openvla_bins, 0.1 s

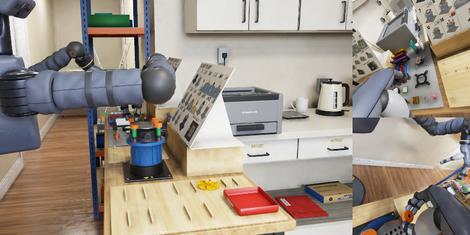R -158 0 1248, -2 97 23, -78 -16 61, 19, tips 15 29 124, 24 63 125, 6 62 125, -10 43 56, -22 42 51. L -318 -99 1527, 1 98 20, -85 12 -52, 96, tips 15 12 123, 21 -106 124, 4 -106 125, -13 -107 122, -28 -104 102. Base. Camera 446, -1 -98 -20

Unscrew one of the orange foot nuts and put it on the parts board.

128 128 128 128 85 119 10 128 128 128 128 128 128 128 128 128 128 128 128 128 128 128 128 128 128 128 128 128 255 128 128 128 128 128 128 128 128 128 128 128 128 128 128 128 128 128 128
